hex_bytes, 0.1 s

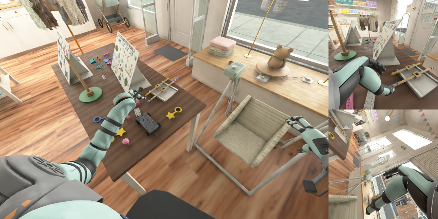R 404 411 212, 27 77 57, -20 -54 82, 81, tips 13 -10 103, 18 89 104, 3 90 105. L -158 514 537, 52 70 49, 69 -1 -72, 44, tips 13 -11 104, 17 -68 105, 3 -68 105. Base. Head 26 43. Camera 639, -5 77 64, 100 6 0

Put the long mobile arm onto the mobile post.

80B7FF7F18008008000008008008008008008008008008007F77FD7F480080080071C8008008008008008008008008008D87EC7FB800800
